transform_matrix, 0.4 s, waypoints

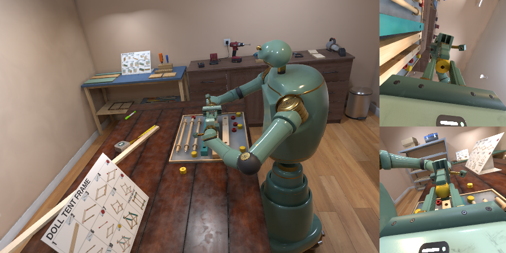R 433 -5 171, 0 100 -1, 100 0 0, 32. L 434 5 171, 0 -100 1, 1 1 100, 32. Base. Camera 345 1261 825, 15 -87 -48, -99 -10 -12
right matrix: 0.001 1.000 -0.005 0.433 0.006 0.005 1.000 -0.005 1.000 -0.001 -0.006 0.171; gripper: 0.032
left matrix: 1.000 0.010 0.002 0.434 0.002 0.007 -1.000 0.005 -0.010 1.000 0.007 0.171; gripper: 0.032
base: 0.000 0.000 0.000

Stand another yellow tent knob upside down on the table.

right matrix: 0.000 1.000 -0.004 0.433 0.005 0.004 1.000 -0.004 1.000 0.000 -0.005 0.171; gripper: 0.046
left matrix: 1.000 0.010 0.006 0.435 0.006 -0.005 -1.000 0.006 -0.010 1.000 -0.005 0.171; gripper: 0.000
